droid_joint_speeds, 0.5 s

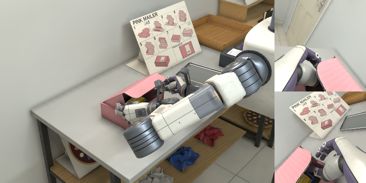R joints 21 3 -68 107 -52 -101 147, 493 29 103, 87 29 -41, 32 -95 0, 24, tips 14 27 125, 24 66 125, 6 67 125, -10 41 65, -22 40 58. L joints 51 55 -94 124 157 92 4, 533 244 102, 89 -28 -36, -30 -95 -1, 0, tips 17 -42 122, 24 -56 124, 7 -55 123, -10 -43 56, -22 -42 51. Torso joints 669. Base. Camera -285 1171 967, 52 -66 -54, -78 -62 0

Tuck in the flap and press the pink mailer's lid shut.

[-0.08, 0.28, 0.07, 0.36, 0.04, 0.00, -0.08, 0.75, 0.000, 0.000, 0.000, 0.000, 0.000, 0.000, 0.000, 0.000, 0.000, 0.000, -0.002, 0.000, -0.001, -0.002, 0.002, 0.00, 0.00, 0.00, 0.00, 0.00, 0.00, 0.00, 1.00, 0.000, 0.000, 0.000, 0.000, 0.000, 0.000, 0.000, 0.000, 0.000, 0.000, 0.000, 0.000, 0.000, 0.000, 0.000, -0.002, 0.000, 0.000, 0.000]
